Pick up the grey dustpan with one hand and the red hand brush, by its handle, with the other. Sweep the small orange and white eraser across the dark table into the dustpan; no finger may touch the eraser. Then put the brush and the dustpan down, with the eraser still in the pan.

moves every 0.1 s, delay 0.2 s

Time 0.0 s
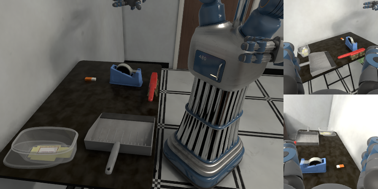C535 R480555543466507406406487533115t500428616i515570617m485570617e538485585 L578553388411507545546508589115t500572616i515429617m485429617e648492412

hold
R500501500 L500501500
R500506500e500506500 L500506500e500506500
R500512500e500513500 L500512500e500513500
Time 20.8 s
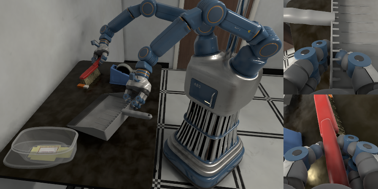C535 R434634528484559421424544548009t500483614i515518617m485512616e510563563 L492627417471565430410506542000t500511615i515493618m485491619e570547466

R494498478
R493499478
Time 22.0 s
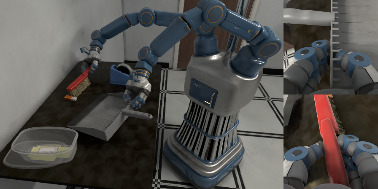C535 R426634501484560421424543548009t500483614i515518617m485512616e507572548 L492627417471565430410506542000t500511615i515493618m485491619e570547466

R501493500499502501500 L507503499500498501500
R503487496498504501500 L513507498500495501500
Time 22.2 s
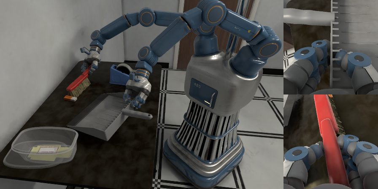C535 R426634500484559421424543548009t500483614i515518617m485512616e507572548 L492627417471565430410506542000t500511615i515493618m485491619e570547466

R503484481498509501500 L514509497500495501500
R503484465499514500500 L511511498500496501500
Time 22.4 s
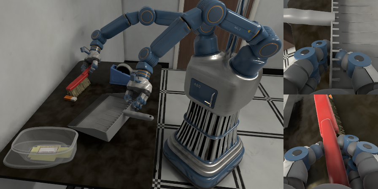C535 R427632500482559421425543550009t500483614i515518617m485512616e507570548 L494629417473565429409505540000t500511615i515493618m485491619e570547467

R505481459501517499500e512462476 L507513499
R506479461503517498500e516463472 L504512499
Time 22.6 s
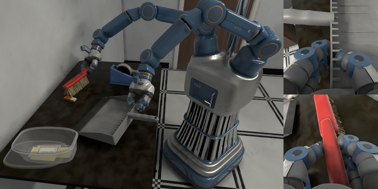C535 R427629495475558422429544555009t500483614i515518617m485512616e508564547 L497631416475565428407505537000t500511615i515493618m485491619e570547467

R507479466504517497500e516469472 L502512500
R506481469504517497500e517474472 L501512501
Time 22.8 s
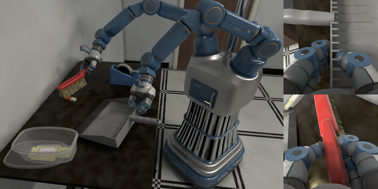C535 R428625485466560427438544565009t500483614i515518617m485512616e511555542 L498634416476565428407505536000t500511615i515492618m485491619e569548467

R506486474504518498500e516479474 L501511501
R506491480503518499500 L501509500
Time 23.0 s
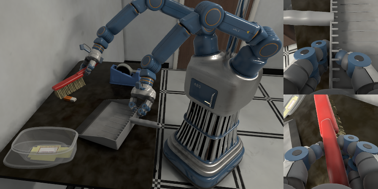C535 R430621478459563434448543574009t500483614i515518617m485512616e515548536 L498637416476565428407505536000t500511614i515492619m485492618e569550467

R506497486501518500500 L500504501500500500500
R505501491500518500500 L500501501
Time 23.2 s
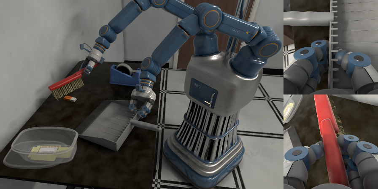C535 R431619472451566443460541582009t500483614i515518617m485512616e519544530 L498640416476565428407505536000t500511614i515492619m485492618e568552468

R505505495500518501500
R505507498500518501500
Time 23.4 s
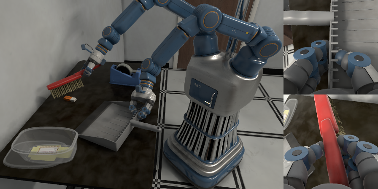C535 R433619469444566451472541587009t500483614i515518617m485512616e522541525 L498640416476565428407505535000t500511614i515492618m485492618e567553468

R505509501500518501500
R504511501499518502500t500516489i498476481m500498498
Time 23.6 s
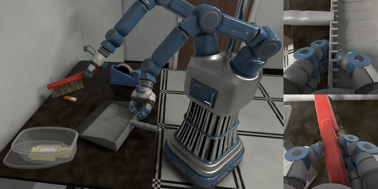C535 R434620468437566459484540590009t500483614i515518617m485512616e523540524 L498640416476565428407505535000t500511614i515492618m485492618e567553468

R504512500499518503500e497509492
R504514500499517503500
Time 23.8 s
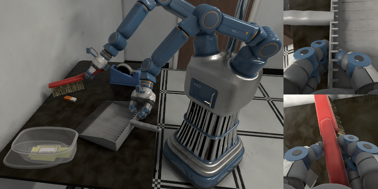C535 R435623469432566468497540591009t500483614i515518617m485512616e522541524 L498640416476565428407505535000t500511614i515492618m485492618e567553468

R504517498499514505500m500499500
R503519497499510506500
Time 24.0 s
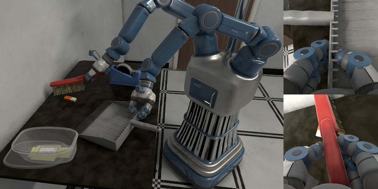C535 R436626469427565477508541591009t500483614i515518617m485511615e521543523 L498640416476565428407505535000t500511614i515492618m485492618e567553468

R504513488499505504500
R505506478
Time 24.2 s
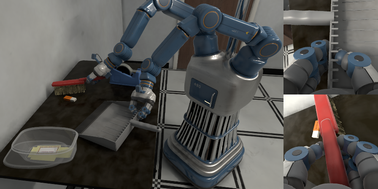C535 R437631468423562484516542589009t500483614i515518617m485512615e521546520 L498640416476565428407505535000t500511614i515492618m485492618e567553468

R505502476500496502500
R503500481500491502500
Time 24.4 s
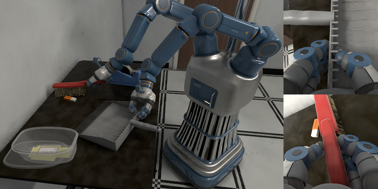C535 R437633465421560486518543588009t500483614i515518616m485512616e520549517 L498640416476565428407505535000t500511614i515492618m485492618e567553468

R502499487500488501500
R501499492500487500500
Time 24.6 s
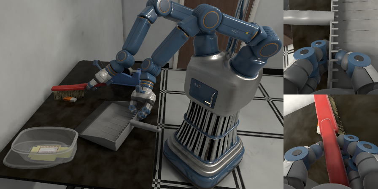C535 R439634460421559483513543589009t500483614i516518616m485512616e521551514 L498640416476565428407505535000t500511614i515492618m485492618e567553468

R501498495500487500500
R502498496500487501500
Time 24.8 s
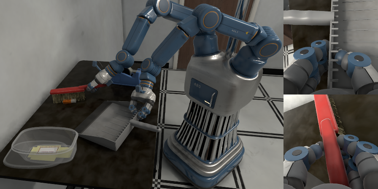C535 R439634457423559475505543590009t500483614i516518616m485512616e520552514 L498640416476565428407505535000t500511614i515492618m485492618e567553468

R502499495500486501500
R501499495499486501500
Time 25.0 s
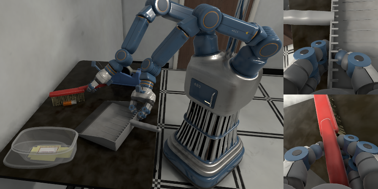C535 R439634456426560468496543590009t500483614i516518616m485512616e519551517 L498640416476565428407505535000t500511614i515492618m485492618e567553468

R501498495499487500500
R502498495500487500500
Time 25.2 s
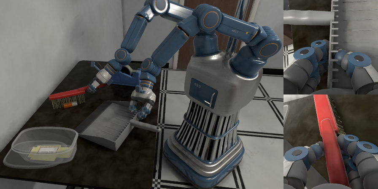C535 R439634455430559460486543589009t500483614i516518616m485512616e518552520 L498640416476565428407505535000t500511614i515492618m485492618e567553468

R502499494500487501500
R502499495499487501500
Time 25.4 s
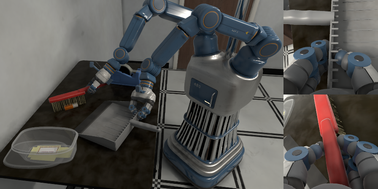C535 R440634454435560454478543587009t500483614i516518616m485512616e516553524 L498640416476565428407505535000t500511614i515492618m485492618e567553468

R502499495499486500500
R503498495500486500500
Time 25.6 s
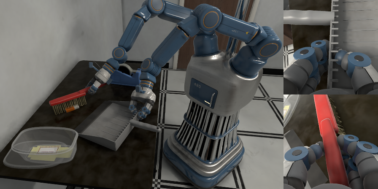C535 R440634453439559447469543585009t500483614i516518616m485512616e514554527 L498640416476565428407505535000t500511614i515492618m485492618e567553468

R503498495500486501500
R503499495499486501500
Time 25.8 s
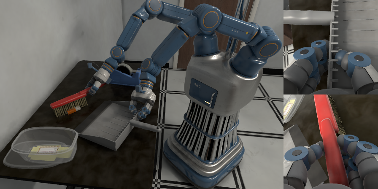C535 R440634452446560441460543581009t500483614i516518616m485512616e512557531 L498640416476565428407505535000t500511614i515492618m485492618e567553468

R503499496499486501500
R504498496499487500500
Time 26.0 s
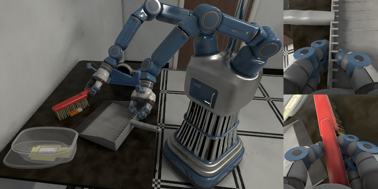C535 R441634450452560436451543576009t500483614i516518616m485512616e511559534 L498640416476565428407505535000t500511614i515492618m485492618e567553468

R504498495499487500500
R504498495499487501500
